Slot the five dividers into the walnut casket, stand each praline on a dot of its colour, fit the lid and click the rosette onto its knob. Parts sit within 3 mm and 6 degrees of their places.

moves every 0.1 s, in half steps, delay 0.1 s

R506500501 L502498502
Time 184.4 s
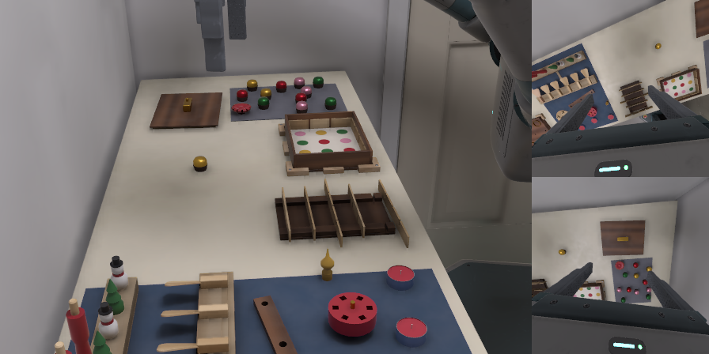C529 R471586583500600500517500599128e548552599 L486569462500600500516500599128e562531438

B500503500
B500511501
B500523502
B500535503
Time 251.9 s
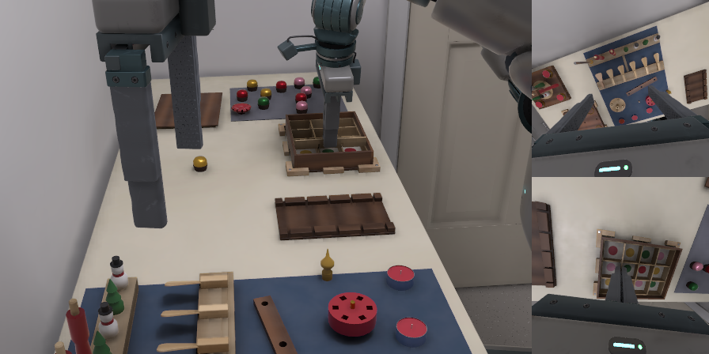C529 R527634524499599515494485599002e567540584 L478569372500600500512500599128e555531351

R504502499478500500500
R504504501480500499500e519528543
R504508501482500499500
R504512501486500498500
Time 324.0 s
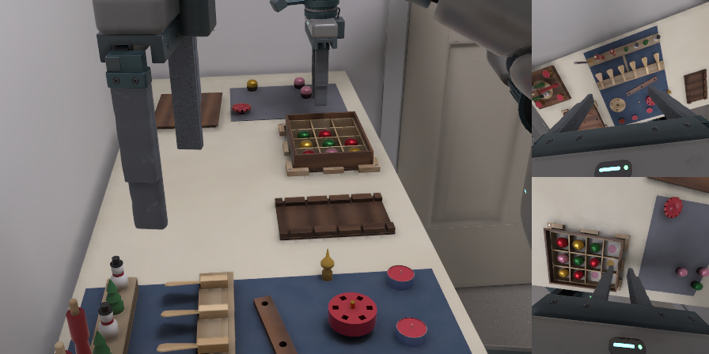C529 R525626565500600499494501600032e594565617 L478569372500600500512500599128e555531351

R490500652e546546533
R490504650e539542526
R491510641e530538521
R493522615e521536517
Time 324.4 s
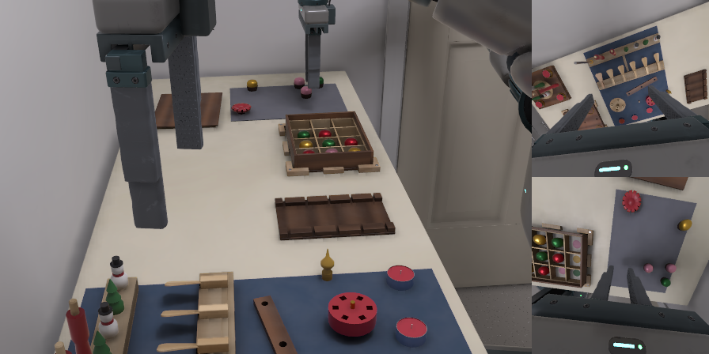C529 R523627590500600499494501600032e601573622 L478569372500600500512500599128e555531351

R496532584e512528512
R498532547
R500526522
hold
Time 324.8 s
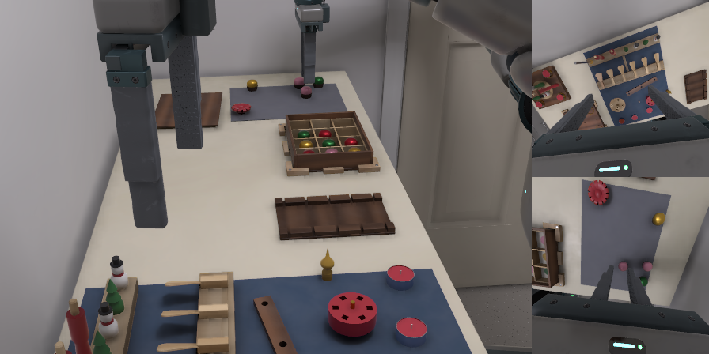C529 R522632603500600499494501600032e604577624 L478569372500600500512500599128e555531351

hold
R502500498
hold
hold
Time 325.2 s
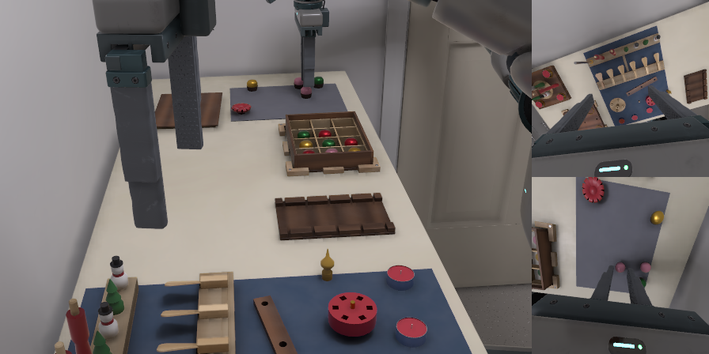C529 R522633604500600500494500600032e604577624 L478569372500600500512500599128e555531351

hold
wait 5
R498510498500500500495
R496520499
R496524499
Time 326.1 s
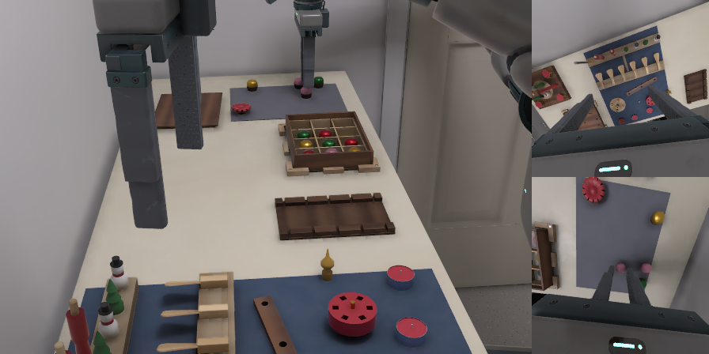C529 R522634603500600500494500600027e604577624 L478569372500600500512500599128e555531351

R498518500
hold
hold
hold
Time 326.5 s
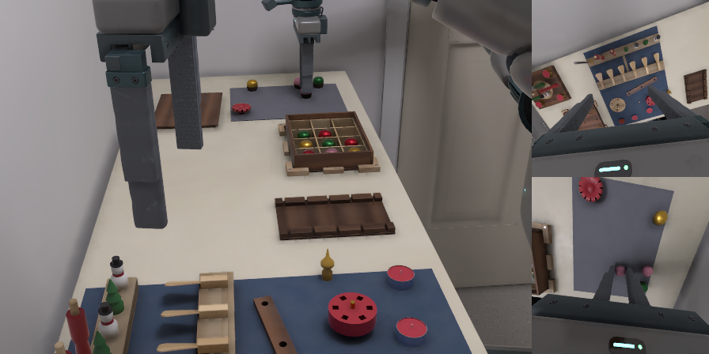C529 R521637604500600500494500600027e603579625 L478569372500600500512500599128e555531351

R500498498500500500497
hold
hold
R502498500
hold
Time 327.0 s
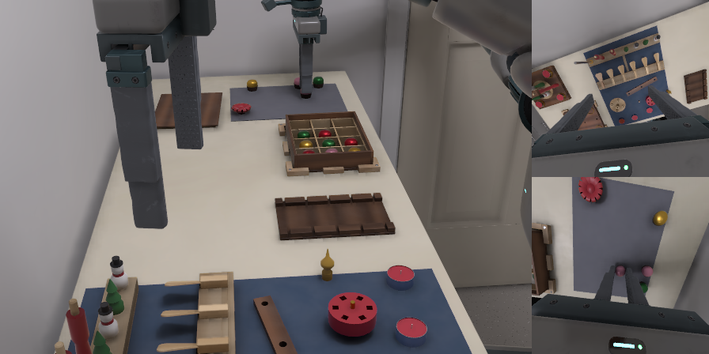C529 R521637604500600500494500600024e603579625 L478569372500600500512500599128e555531351

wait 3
R502480498
R503460495
R505436483
R512426462
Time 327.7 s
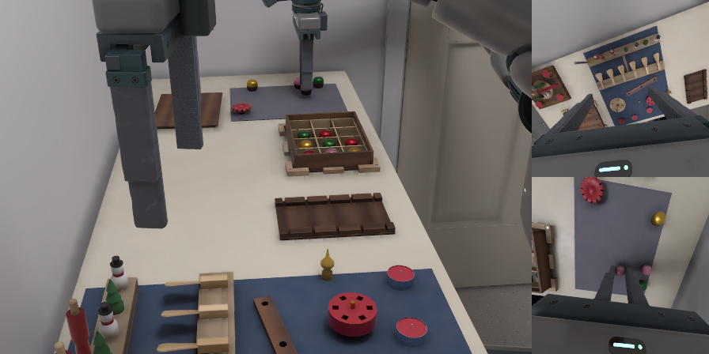C529 R521632603500600500494500600024e603577624 L478569372500600500512500599128e555531351

R519434430e491460485
R527450402e491460485
R532472385e487464484
R536486376e483468485
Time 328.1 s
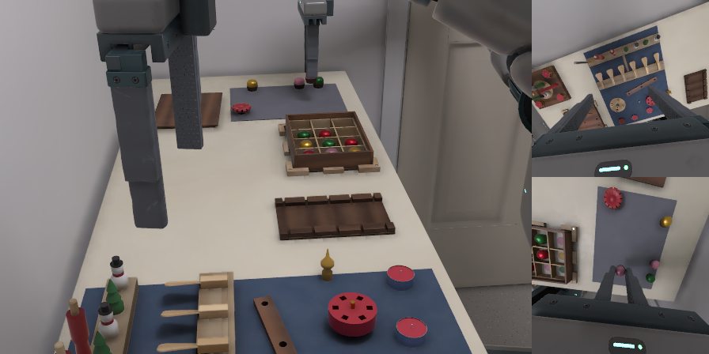C529 R524624592500600500494500600024e602573623 L478569372500600500512500599128e555531351

R536494374e479466481
R536498373e474462478
R536500373
R536500373
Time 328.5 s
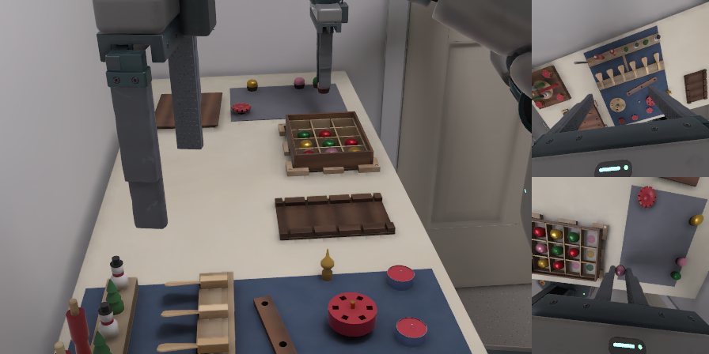C529 R530623569500600501494499600024e598565619 L478569372500600500512500599128e555531352

R536502373
R536506374e453452459
R532520385e453456459
R529534402
